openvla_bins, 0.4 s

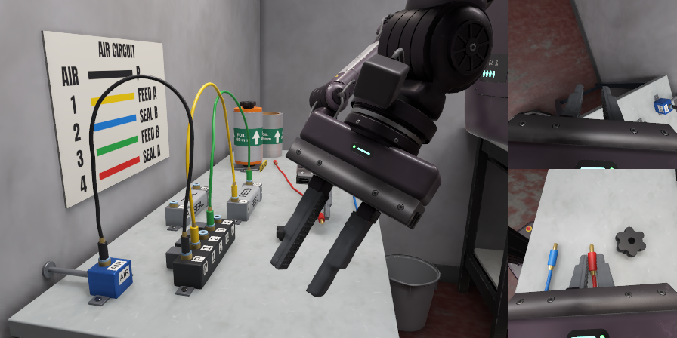R 146 96 856, -8 92 -39, -100 -7 4, 12. L 41 83 331, -50 87 6, -74 -46 50, 27. Base. Camera 356, -1 -97 -26

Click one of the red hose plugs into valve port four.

95 93 127 162 97 154 0 128 128 128 128 128 128 63 128 128 128
